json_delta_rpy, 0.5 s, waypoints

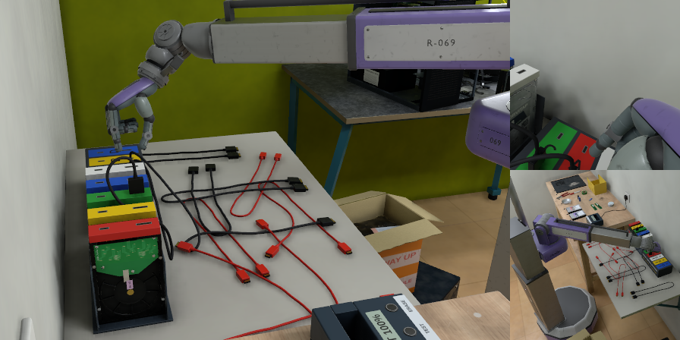R 593 -544 144, 12 36 -93, 96 -27 2, 15, tips 15 24 122, 15 71 123, 6 36 86, -9 31 78, -18 33 70. Base. Camera 1006 476 604, -52 -74 -43, -82 57 2

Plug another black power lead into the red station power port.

{"arm": {"position": {"x": 6.1, "y": 7.8, "z": -8.3}, "rotation": {"roll": 1.6, "pitch": 6.4, "yaw": -2.4}, "grip": 0.07, "thumb": {"thumb_x": 0.0, "thumb_y": 4.5, "thumb_z": 0.0}, "index": {"index_x": 0.0, "index_y": -5.0, "index_z": -1.0}, "middle": {"middle_x": 0.1, "middle_y": -0.5, "middle_z": -0.2}, "ring": {"ring_x": 0.3, "ring_y": 0.1, "ring_z": -1.3}, "little": {"little_x": 0.2, "little_y": 0.1, "little_z": 0.1}}, "base": {"forward": 0.0, "left": 0.1, "turn_left": 0.0}}
